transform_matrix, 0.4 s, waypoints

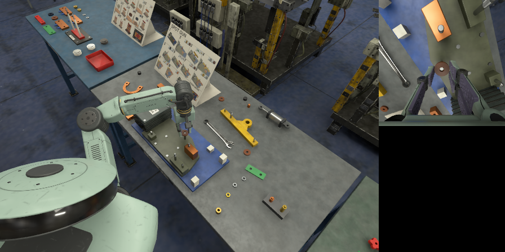R 694 -86 94, 0 0 -100, -51 86 0, 32. Base. Camera 39 -307 1005, 59 18 -79, 29 -96 0
matrix: -0.862 -0.507 0.001 0.694 -0.507 0.862 -0.004 -0.086 0.001 -0.004 -1.000 0.094; gripper: 0.032
base: 0.000 0.000 0.000

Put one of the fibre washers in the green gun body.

matrix: -0.862 -0.507 -0.002 0.694 -0.507 0.862 0.004 -0.086 -0.001 0.004 -1.000 0.083; gripper: 0.021
